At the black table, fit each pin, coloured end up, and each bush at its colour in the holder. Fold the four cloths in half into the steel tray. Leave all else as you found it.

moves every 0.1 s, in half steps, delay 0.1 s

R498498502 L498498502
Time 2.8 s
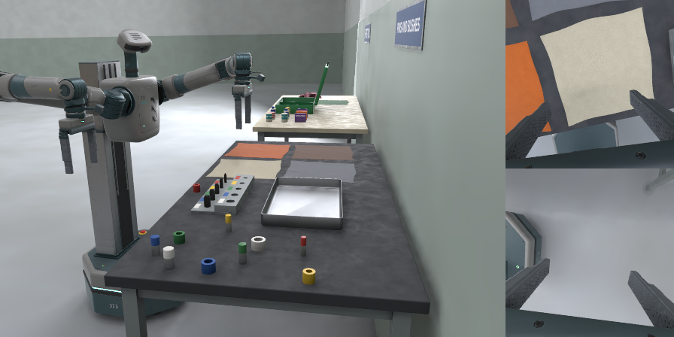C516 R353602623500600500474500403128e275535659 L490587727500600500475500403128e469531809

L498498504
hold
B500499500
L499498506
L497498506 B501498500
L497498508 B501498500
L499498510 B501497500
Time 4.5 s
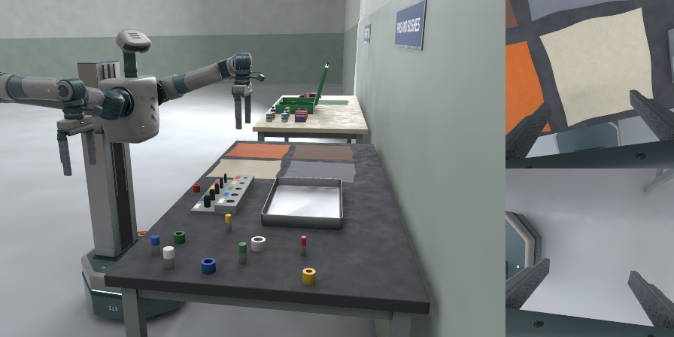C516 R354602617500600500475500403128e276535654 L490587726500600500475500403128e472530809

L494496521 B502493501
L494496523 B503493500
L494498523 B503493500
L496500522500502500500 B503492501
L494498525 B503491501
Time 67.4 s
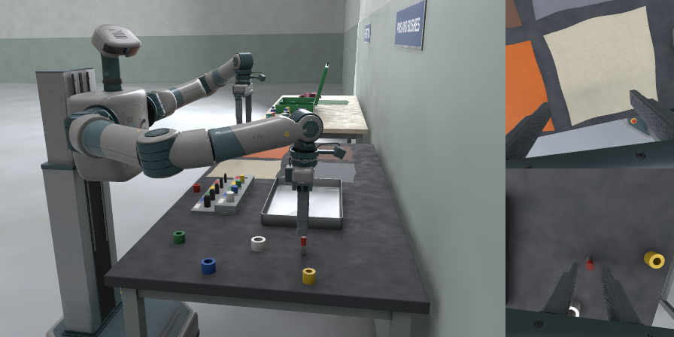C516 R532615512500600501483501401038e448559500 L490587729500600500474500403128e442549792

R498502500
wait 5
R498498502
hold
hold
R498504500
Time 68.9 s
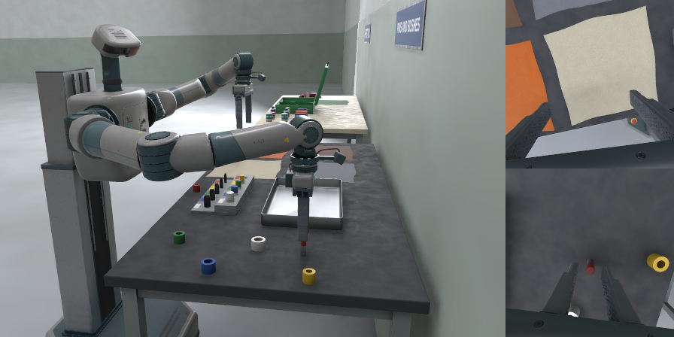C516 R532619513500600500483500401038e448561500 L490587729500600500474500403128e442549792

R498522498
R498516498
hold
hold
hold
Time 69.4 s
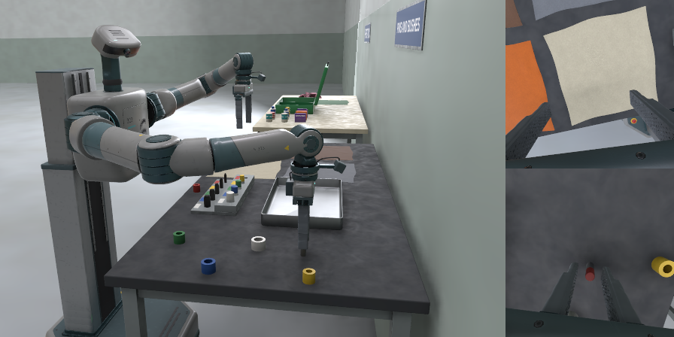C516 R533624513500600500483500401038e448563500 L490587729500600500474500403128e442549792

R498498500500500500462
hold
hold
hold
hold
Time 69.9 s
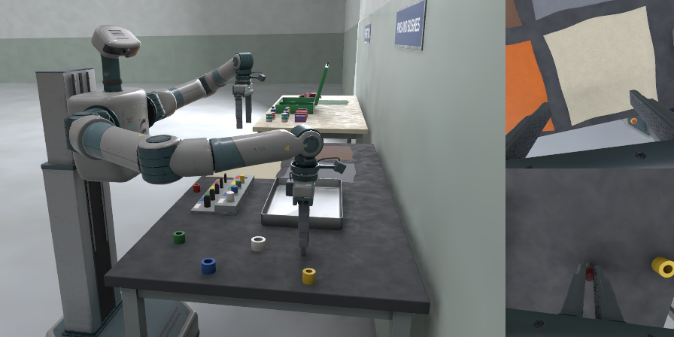C516 R533624513500600500483500401013e448563500 L490587729500600500474500403128e442549792

hold
R498486500
R498468500
R498440500
R497418506
R491406529
R483406558
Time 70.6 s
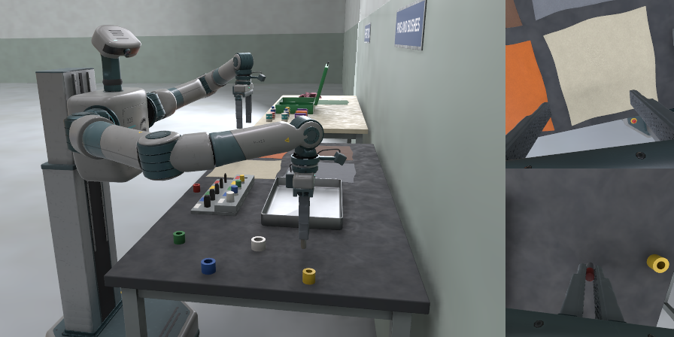C516 R533617513500600500483500401013e449559500 L490587729500600500474500403128e442549792

R473430591e505466508
R465458614500500502500
R460482628
R460494632
R459498637
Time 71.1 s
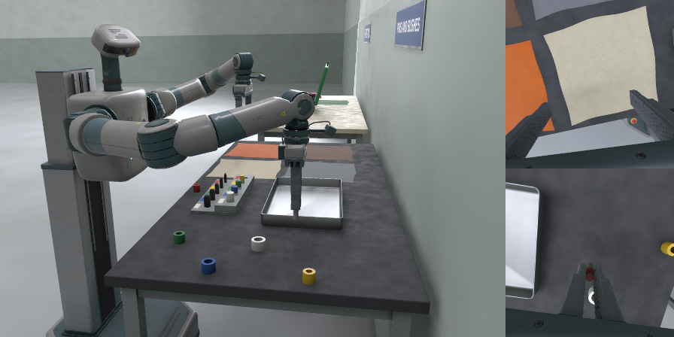C516 R528604530500600499483500401013e449554501 L490587729500600500474500403128e442549792

R459500637e527502528
R459498639e531500533
R459498637e536494541
R459498637
R459498635
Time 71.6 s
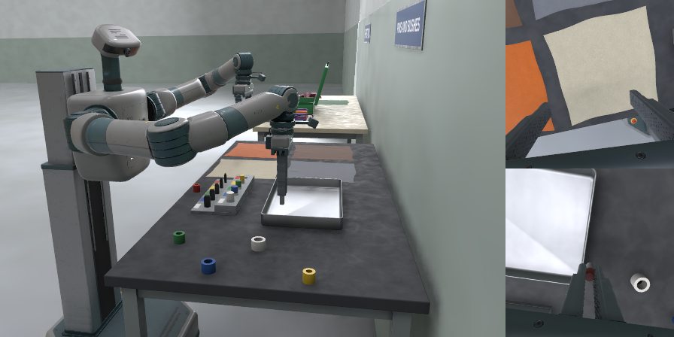C516 R521604557500600500483500401013e454554506 L490587729500600500474500403128e442549792

R459498637
R459498637
R459498637
R459498637
R461496636
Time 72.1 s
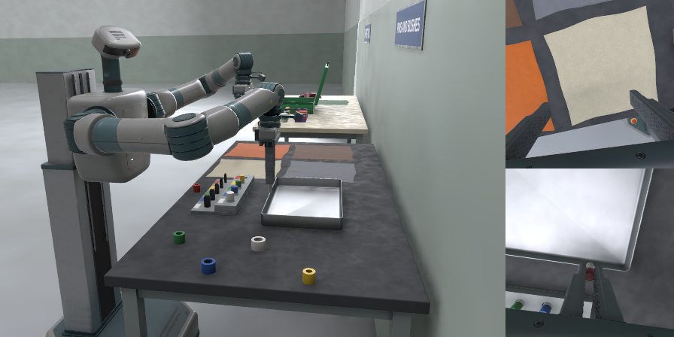C516 R513604584500600500483500401013e463553518 L490587729500600500474500403128e442550792

R461498636e548492586
R461498634e547490592
R459498635e543488594
R459498635
R459498637
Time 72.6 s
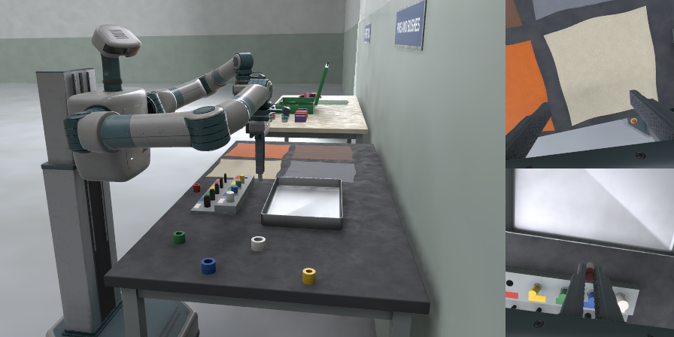C516 R505604612500600500483500401013e473551535 L490587729500600500474500403128e442549792

R459498637
R459498635
R462498626
R465498616
R469506599
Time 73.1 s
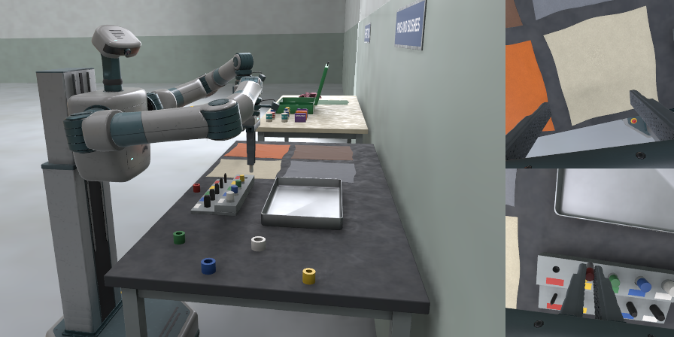C516 R498604639499600500483500401013e479549557 L490587729500600500474500403128e442549792

R474518583
R481532556
R487540533
R493536515
R496528504
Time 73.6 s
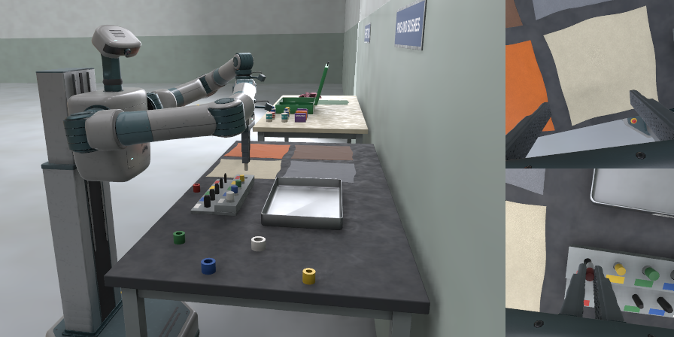C516 R493608654499600500483500401013e481551571 L490587730500600500474500403128e442549792

R496516500
hold
hold
hold
hold
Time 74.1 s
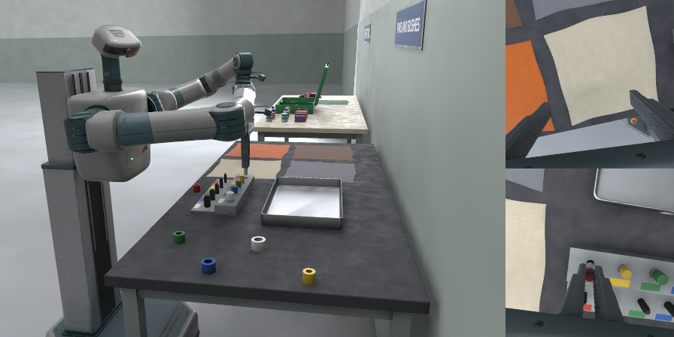C516 R493612655500600500483500401013e482554571 L490587729500600500474500403128e442549792

R498500498
R498504496
R496508496500500498500
R496510496
R496510496
R498510498
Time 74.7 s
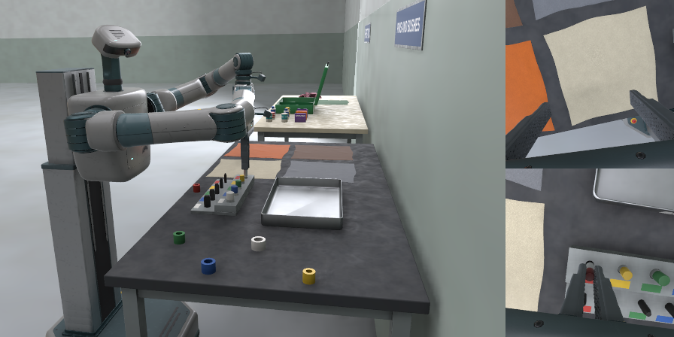C516 R493614655500600500483500401013e482555571 L490587729500600500474500403128e442549792

R498512498
R498512498
R498512498
R498510498
R498512498
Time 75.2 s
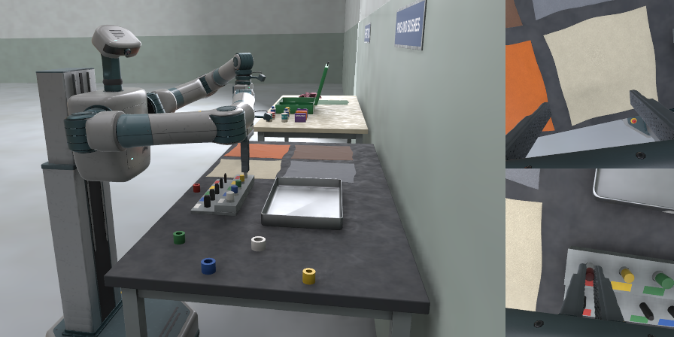C516 R493617655500600500483500401013e482556571 L490587729500600500474500403128e442549792

R498512498
R498512498
R498512498
R498512498
R498512498
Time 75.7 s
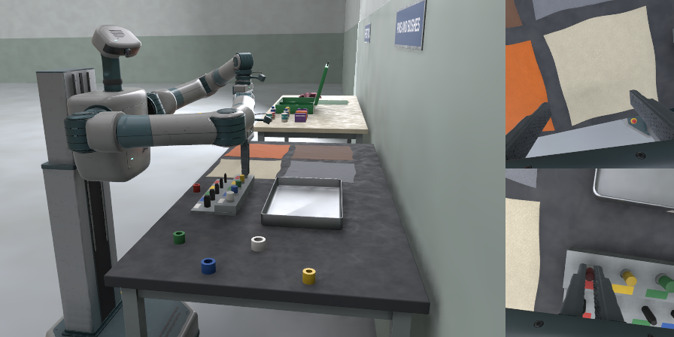C516 R493619655500600500483500401013e482558571 L490587729500600500474500403128e442549792

R498512498
R498510498e500500500
R498510500e500500502
R498498498e500504504
hold
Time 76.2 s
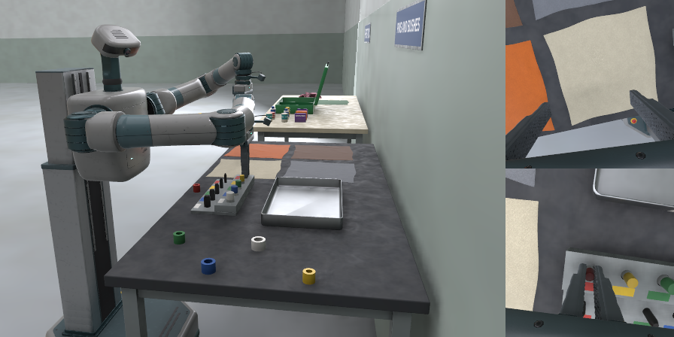C516 R493621655500600500483500401013e482559570 L490587729500600500474500403128e442549792

hold
hold
hold
hold
R498498500500500500527
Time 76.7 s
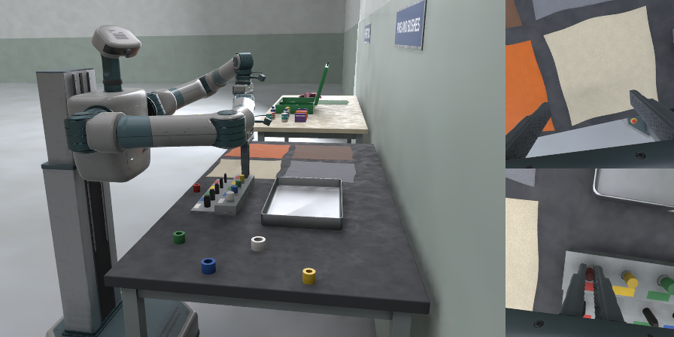C516 R493621655500600500483500401013e482559571 L490587729500600500474500403128e442549792

hold
hold
hold
R498498498
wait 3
R498486498
R496472498
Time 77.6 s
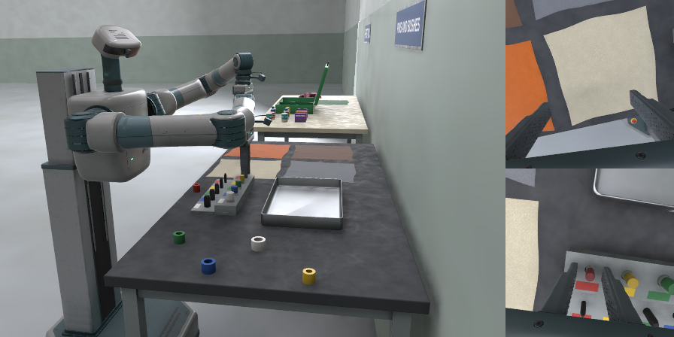C516 R493621655500600500483500401040e482559571 L490587729500600500474500403128e442549792

R492448497
R479434494
R450440485
R417456476500500500504
R392478468
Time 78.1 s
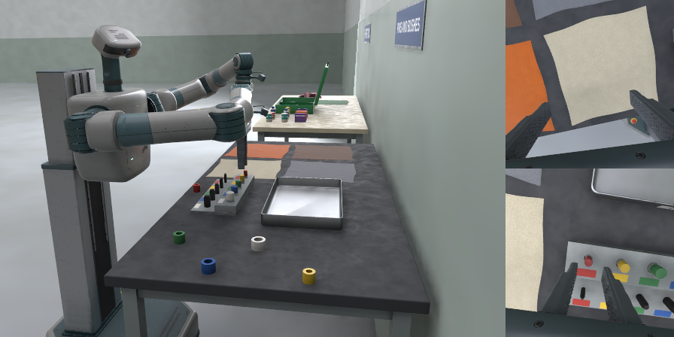C516 R488611654500600500483500401040e482554570 L490587729500600500474500403128e442549792

R382488465500500500503
R376496464
R376498464500500502503
R376502464
R380508465
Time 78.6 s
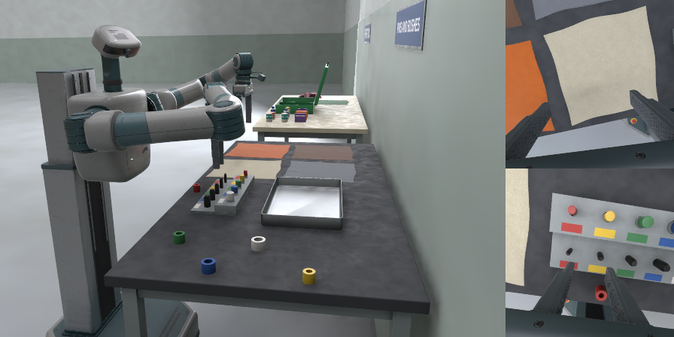C516 R466609647501600501483501401050e481552565 L490587729500600500474500403128e442549792

R399524470
R419540476
R446552483
R467554491
R483546496
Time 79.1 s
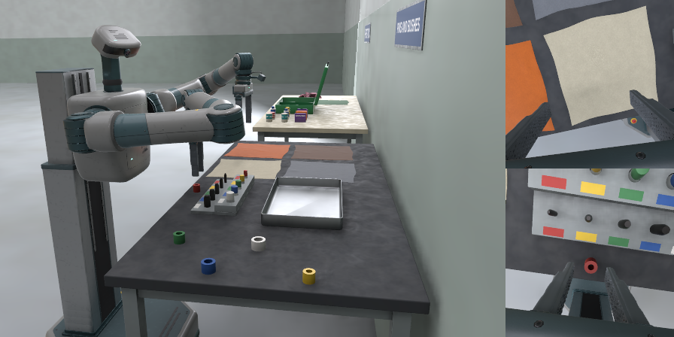C516 R449616642501600500483501401050e481554564 L490587729500600500474500403128e442549792

R492534499
R496520498
hold
hold
hold
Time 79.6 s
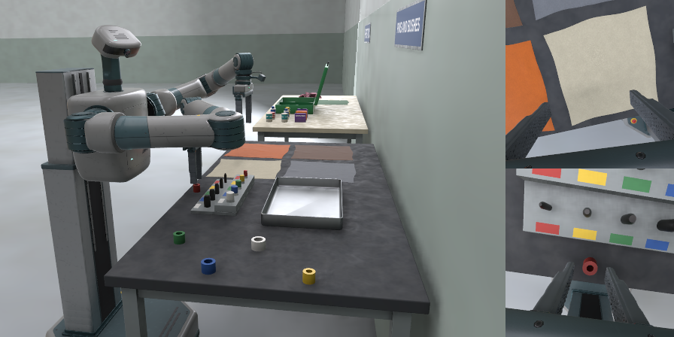C516 R448621642500600500483500401050e481559565 L490587729500600500474500403128e442549792

hold
R498504498
R498512498
R498524498
R498532498498500498500
R498534498
R498530498
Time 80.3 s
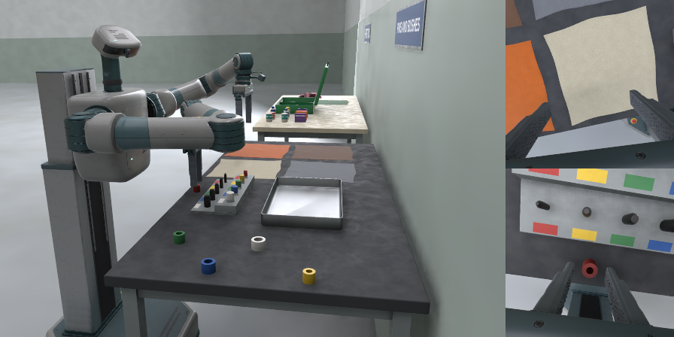C516 R448625642500600500483500401050e481561565 L490587729500600500474500403128e442549792

R498524498
R500516498
R500510498
hold
hold
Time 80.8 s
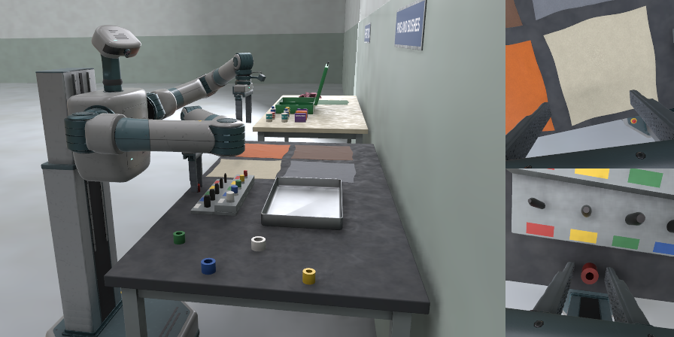C516 R448629642501600499483499401050e481564565 L490587729500600500474500403128e442549792

hold
R498498498500500500460
R498498498500500500460
R498498498500500500470
hold
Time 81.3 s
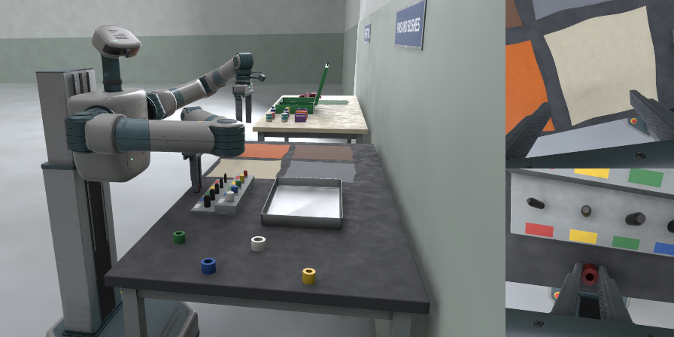C516 R448630642500600499483499401025e481565565 L490587729500600500474500403128e442549792

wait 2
R498488500
R498474500
R498450500
R500432500
R515416509
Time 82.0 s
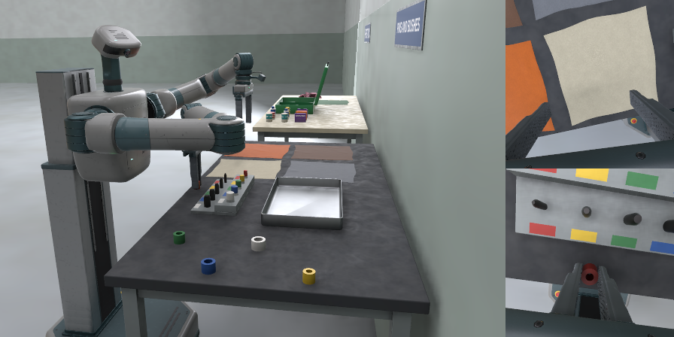C516 R448625642501600499483499401025e481562565 L490587729500600500474500403128e442549792

R532414521
R556432537
R575456547502500500500
R583478552
R583490550
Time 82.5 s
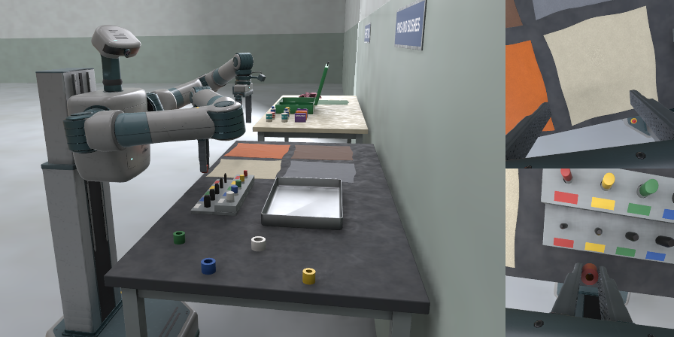C516 R457612648500600499483499401025e481552567 L490587729500600500474500403128e442549792

R573496545
R564502540
R551508531
R539516524502500500500
R523518514
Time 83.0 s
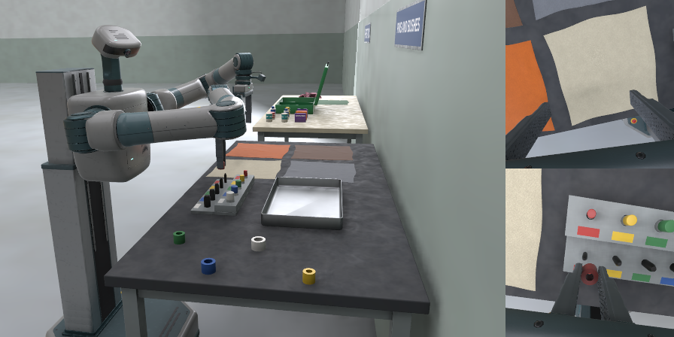C516 R471613657500600500483500401025e482553573 L490587729500600500474500403128e442549792

R511516507
R502510502
hold
hold
hold
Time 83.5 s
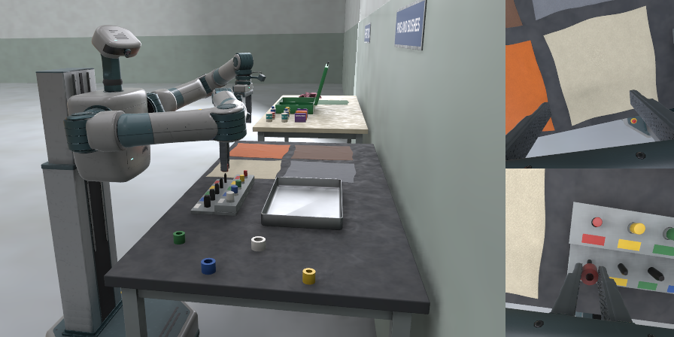C516 R473615658500600500483500401025e482555574 L490587729500600500474500403128e442549792

R498500498
R500502498
R500506500498500498500
R500510500
R500512500
R498512498
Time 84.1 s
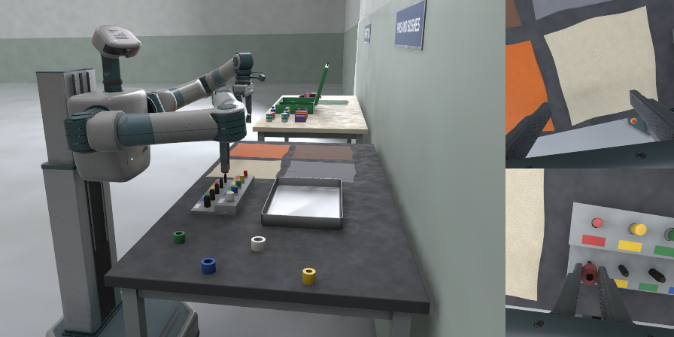C516 R474617658500600500483500401025e482556574 L490587729500600500474500403128e442549792

R498512498
R498512498
R498512498
R498514498
R498514498
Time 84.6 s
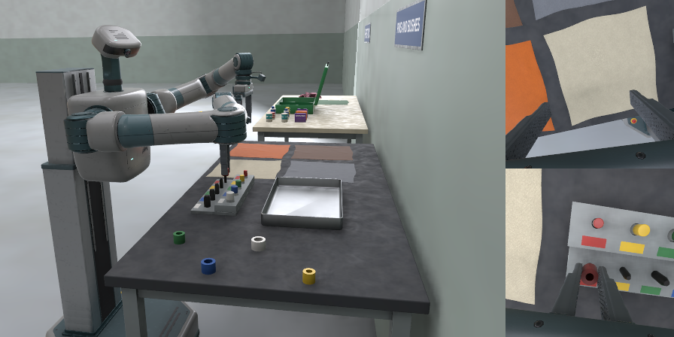C516 R474620658500600499483499401025e482557575 L490587729500600500474500403128e442549792

R498514498
R498512500
R498512500
R498512500
R498512498
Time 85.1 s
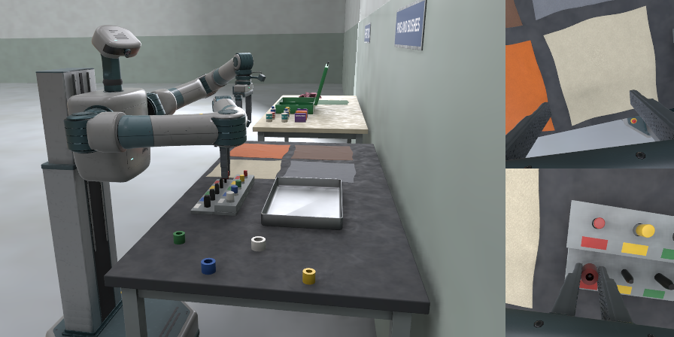C516 R474623658500600499483499401025e482559574 L490587729500600500474500403128e442549792

R498512498
R498512498
R498512498
R498512498
R498512498
